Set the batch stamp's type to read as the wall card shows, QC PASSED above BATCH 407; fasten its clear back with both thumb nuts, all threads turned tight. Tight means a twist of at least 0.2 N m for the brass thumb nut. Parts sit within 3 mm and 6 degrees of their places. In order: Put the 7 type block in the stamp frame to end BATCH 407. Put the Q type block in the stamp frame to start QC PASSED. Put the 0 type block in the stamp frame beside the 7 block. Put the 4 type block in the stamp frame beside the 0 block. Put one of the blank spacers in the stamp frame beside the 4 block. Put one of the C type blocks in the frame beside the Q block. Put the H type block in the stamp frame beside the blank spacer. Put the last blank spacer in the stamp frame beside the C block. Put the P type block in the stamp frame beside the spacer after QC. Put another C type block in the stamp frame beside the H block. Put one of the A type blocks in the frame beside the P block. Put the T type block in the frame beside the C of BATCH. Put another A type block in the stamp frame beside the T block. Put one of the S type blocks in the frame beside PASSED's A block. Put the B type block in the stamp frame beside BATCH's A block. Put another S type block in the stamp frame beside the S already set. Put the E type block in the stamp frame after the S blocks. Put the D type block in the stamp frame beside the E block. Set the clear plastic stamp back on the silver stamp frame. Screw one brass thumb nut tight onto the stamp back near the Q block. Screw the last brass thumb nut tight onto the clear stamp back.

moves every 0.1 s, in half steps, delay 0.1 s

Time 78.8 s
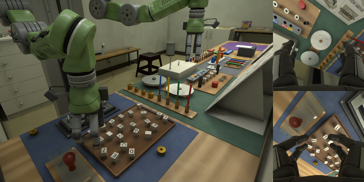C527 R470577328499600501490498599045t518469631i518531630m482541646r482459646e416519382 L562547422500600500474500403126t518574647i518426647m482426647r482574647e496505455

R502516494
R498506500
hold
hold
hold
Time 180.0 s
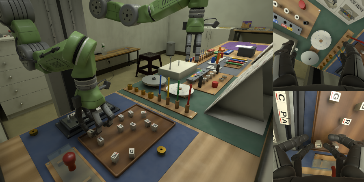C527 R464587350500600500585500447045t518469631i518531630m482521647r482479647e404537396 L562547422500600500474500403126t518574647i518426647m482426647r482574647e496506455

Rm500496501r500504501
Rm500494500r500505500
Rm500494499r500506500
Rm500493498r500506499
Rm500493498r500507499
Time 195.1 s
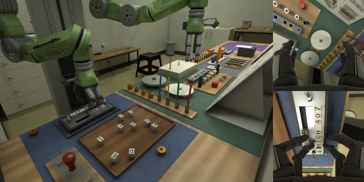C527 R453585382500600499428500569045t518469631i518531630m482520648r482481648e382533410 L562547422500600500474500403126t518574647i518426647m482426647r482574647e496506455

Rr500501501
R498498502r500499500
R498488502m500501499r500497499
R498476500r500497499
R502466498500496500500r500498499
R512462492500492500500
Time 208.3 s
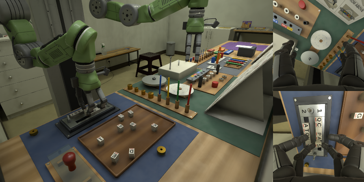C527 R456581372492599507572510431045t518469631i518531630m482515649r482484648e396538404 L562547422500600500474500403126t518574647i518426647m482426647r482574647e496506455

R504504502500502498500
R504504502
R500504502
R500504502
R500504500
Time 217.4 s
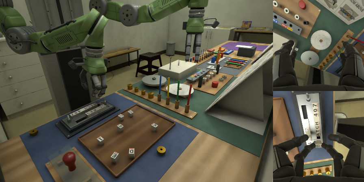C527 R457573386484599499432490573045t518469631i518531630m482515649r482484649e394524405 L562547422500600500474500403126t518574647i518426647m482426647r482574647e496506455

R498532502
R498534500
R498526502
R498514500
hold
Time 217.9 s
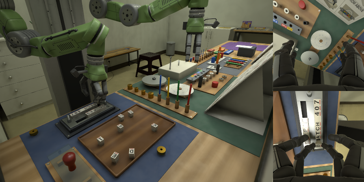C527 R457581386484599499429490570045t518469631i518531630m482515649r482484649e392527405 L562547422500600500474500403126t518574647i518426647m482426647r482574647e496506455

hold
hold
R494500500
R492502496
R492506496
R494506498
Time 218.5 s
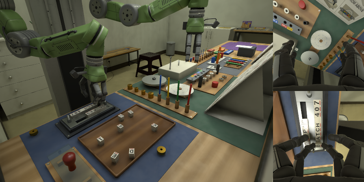C527 R456581385485599498429490570045t518469631i518531630m482515649r482484649e392527406 L562547422500600500474500403126t518574647i518426647m482426647r482574647e496506455

R496504500
R500502500500500498500
R500504498502500496500
R498506498502500492500
R492508500500500486500
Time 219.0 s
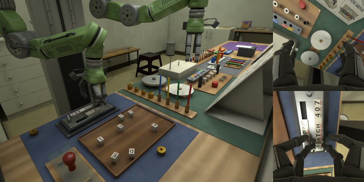C527 R456583385486599499429490570045t518469631i518531630m482516649r482484649e391528406 L562547422500600500474500403126t518574647i518426647m482426647r482574647e496506455

R490510500501500480500
R490508500503500482500
R492506500502500486500
R496502502500500492500
hold
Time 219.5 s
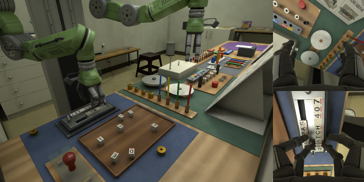C527 R455585385500600501428499570045t518469631i518531630m482516649r482484649e383530409 L562547422500600500474500403126t518574647i518426647m482426647r482574647e496506455

hold
hold
Rm500505500r500495500
hold
hold
Rr500497499
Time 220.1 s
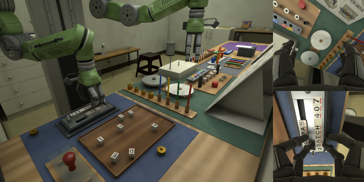C527 R455585385500600501428500570045t518469631i518531630m482519649r482481649e382531409 L562547422500600500474500403126t518574647i518426647m482426647r482574647e496506455

Rr500497499
Rm500499500
Rr500497501
Rr500498502
Rr500501501
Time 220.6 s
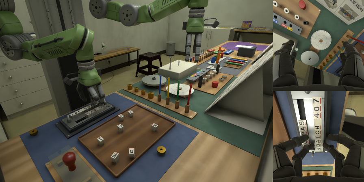C527 R455585385500600501428500570045t518469631i518531630m482520649r482480648e382530409 L562547422500600500474500403126t518574647i518426647m482426647r482574647e496506455

R498500500r500502501
hold
Rr500500501
R498496502r500499500
R498488502
R500476500m500501499r500498499
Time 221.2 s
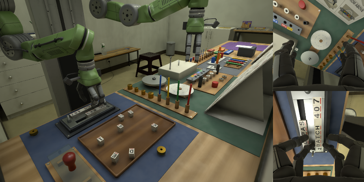C527 R455585385500600501428500570045t518469631i518531630m482519649r482481649e382530409 L562547422500600500474500403126t518574647i518426647m482426647r482574647e496506455

R504464496m500502499r500497499
R514460492500502500500r500497499
R539472483500506500500m500501499r500498499
R567486470500508500500r500500499
R593496457500512500500m500500499
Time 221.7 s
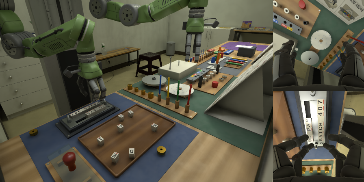C527 R459577383500600501430500571045t518469631i518531630m482521648r482478648e387529407 L562547422500600500474500403126t518574647i518426647m482426647r482574647e496506455

R608500452498514500500r500500499
R608506452498514500500
R595512457498512498500
R569514470500508498500
R539516483500506498500
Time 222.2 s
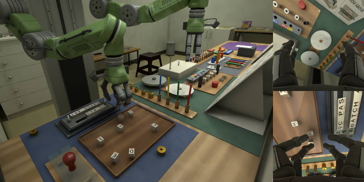C527 R484578371499600500438499578045t518469631i518531630m482521647r482479647e413528398 L562547422500600500474500403126t518574647i518426647m482426647r482574647e496506455

R514514492
R502510498
R498504500498500498500
hold
R498500500
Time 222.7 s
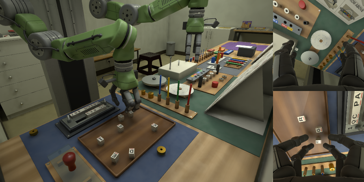C527 R490581369499600500440499580045t518469631i518531630m482521647r482479647e418528396 L562547422500600500474500403126t518574647i518426647m482426647r482574647e496506455

hold
R498500500
R498510500
R498520502
R496524502
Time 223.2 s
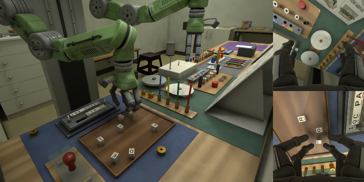C527 R490582369500600500440500580045t518469631i518531630m482521647r482479647e418528396 L562547422500600500474500403126t518574647i518426647m482426647r482574647e496506455

R496522500
R498514500
hold
hold
hold
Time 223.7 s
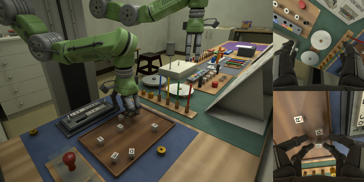C527 R490587369500600500440500580045t518469631i518531630m482521647r482479647e418529396 L562547422500600500474500403126t518574647i518426647m482426647r482574647e496506455

Rm500496501r500504501
hold
Rm500496501r500504501
Rm500495500r500505500
Rm500494499r500505500
Rm500493499r500505500
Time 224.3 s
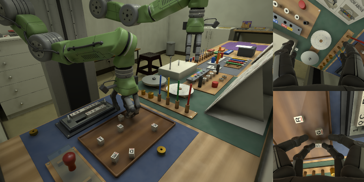C527 R490587369500600500440500580045t518469631i518531630m482516648r482483648e418529396 L562547422500600500474500403126t518574647i518426647m482426647r482574647e496506455

Rr500506500
Rr500507499
Rm500494498
hold
Rm500493498
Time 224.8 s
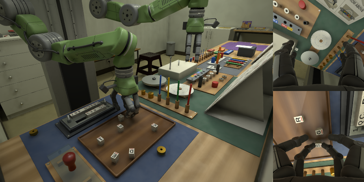C527 R490587369500600500440500580045t518469631i518531630m482515649r482484649e418529396 L562547422500600500474500403126t518574647i518426647m482426647r482574647e496506455

hold
R496498500
R496486500
R496472500
R490458500500498500500
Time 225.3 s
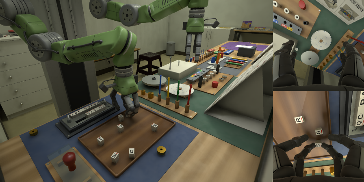C527 R490585369500600500440500580045t518469631i518531630m482515649r482484649e418529396 L562547422500600500474500403126t518574647i518426647m482426647r482574647e496506455

R478454497502496502500
R446466492504494502500
R414482487506492504500
R385494482506488506500
R371498480506486506500
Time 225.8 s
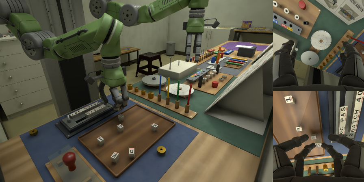C527 R477577367498600502436497577045t518469631i518531630m482515649r482484649e411528397 L562547422500600500474500403126t518574647i518426647m482426647r482574647e496506455

R369502482506488506500
R380502484506488508500
R412502489504490506500
R444506492502494504500
R472512495502498504500
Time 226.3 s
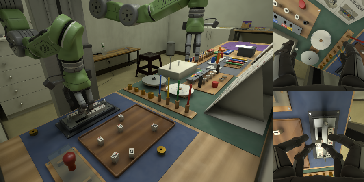C527 R450577363494600507429491570045t518469631i518531630m482515649r482484649e393527405 L562547422500600500474500403126t518574647i518426647m482426647r482574647e496506455

R488518498
R498518500
R498516502
R498508502
hold
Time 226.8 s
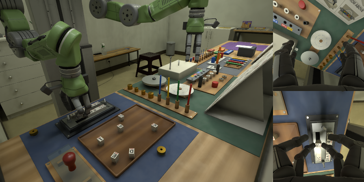C527 R447581363492599507429489569045t518469631i518531630m482515649r482484649e392527406 L562547422500600500474500403126t518574647i518426647m482426647r482574647e496506455

hold
hold
R502500502498498498500
R504502504496496496500
R502504506
R500504504
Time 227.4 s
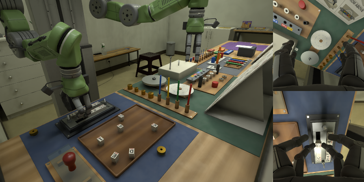C527 R448582363494600506428491569045t518469631i518531630m482515649r482484649e392528406 L562547422500600500474500403126t518574647i518426647m482426647r482574647e496506455

R500504502
R500502500500500498500
R500502498
R498504500496500496500
R496506502494500494500
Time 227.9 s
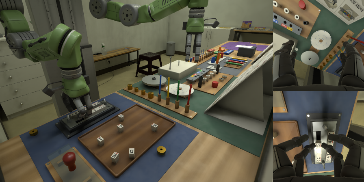C527 R448583363495600506427492568045t518469631i518531630m482515649r482484649e391529407 L562547422500600500474500403126t518574647i518426647m482426647r482574647e496506455

R494508506492500492500
R494506504492500492500
R496504504492500492500
R498502502
hold
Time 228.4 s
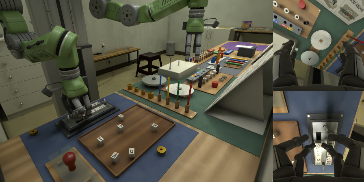C527 R448584364501600499427501568045t518469631i518531630m482515649r482484649e386530410 L562547422500600500474500403126t518574647i518426647m482426647r482574647e496506455

hold
hold
Rm500505500r500495500
hold
hold
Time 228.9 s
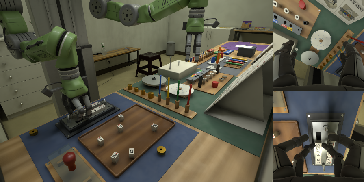C527 R448585364502600499427502569045t518469631i518531630m482516649r482483649e386530411 L562547422500600500474500403126t518574647i518426647m482426647r482574647e496506455

Rm500503499r500497499
Rr500500499
hold
hold
Rm500501501
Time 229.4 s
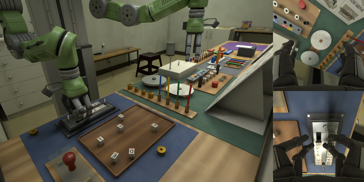C527 R448585364502600499427502569045t518469631i518531630m482520647r482479648e386530411 L562547422500600500474500403126t518574647i518426647m482426647r482574647e496506455

Rm500500501
Rm500499501
Rm500499501
hold
R498496502
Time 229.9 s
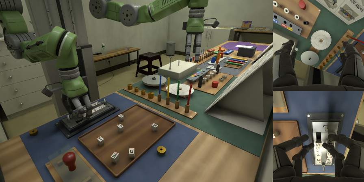C527 R448585364502600499427502569045t518469631i518531630m482519649r482479648e386530411 L562547422500600500474500403126t518574647i518426647m482426647r482574647e496506455

R498488500m500501499
R498478500
R502466496500496500500m500502499r500500499
R508462490500488500500m500502499
R525470467500466500500r500499499
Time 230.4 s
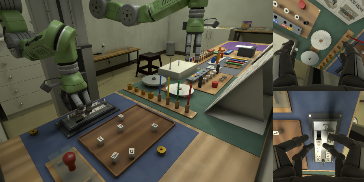C527 R448579363502600499426502567045t518469631i518531630m482520648r482480648e386529410 L562547422500600500474500403126t518574647i518426647m482426647r482574647e496506455

R542484445500442502500
R563492422500418502500
R575496410500402500500
R583498407500392500500
R583498409500390500500
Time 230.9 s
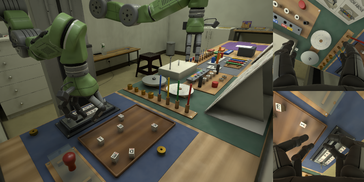C527 R463577346501600501400501509045t518469631i518531630m482521647r482479647e402526397 L562547422500600500474500403126t518574647i518426647m482426647r482574647e496506455

R583500411498390500500
R581502415498390498500
R575508424498398498500
R562512436498412498500
R541516457496438498500
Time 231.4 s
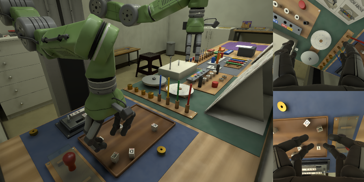C527 R483578324499600501434500425045t518469631i518531630m482521647r482479647e425515377 L562547422500600500474500403126t518574647i518426647m482426647r482574647e496506455

R525516475496464498500
R508514490498484498500
R500508498
hold
R498502502
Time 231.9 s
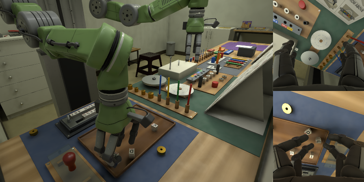C527 R488581319500600500453500412045t518469631i518531630m482521647r482479647e431512371 L562547422500600500474500403126t518574647i518426647m482426647r482574647e496506455

hold
hold
R500510500500498500500
R500520502
R500524502
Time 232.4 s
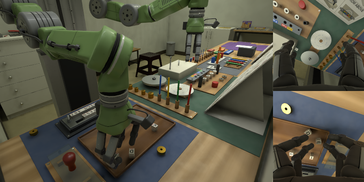C527 R488583319500600500454500411045t518469631i518531630m482521647r482479647e431512371 L562547422500600500474500403126t518574647i518426647m482426647r482574647e496506455

R500520502
R498512500
hold
hold
R498498502
hold
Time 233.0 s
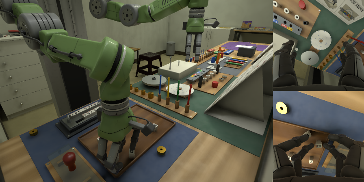C527 R489587319500600500454500411045t518469631i518531630m482521647r482479647e432513370 L562547422500600500474500403126t518574647i518426647m482426647r482574647e496506455

hold
Rm500496501r500504501
hold
Rm500496501r500504501
Rm500494500r500506500
Rm500494499r500506499
Rm500493498r500507498
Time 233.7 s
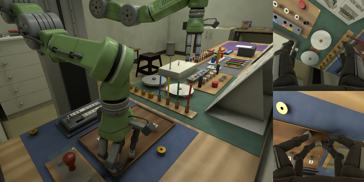C527 R489587319500600500454500411045t518469631i518531630m482516648r482483649e432513370 L562547422500600500474500403126t518574647i518426647m482426647r482574647e496506455

Rm500492498r500508498
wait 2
R498486500
R498472502
R496458502500506498500
R492454506500518500500
R482464507500544500500
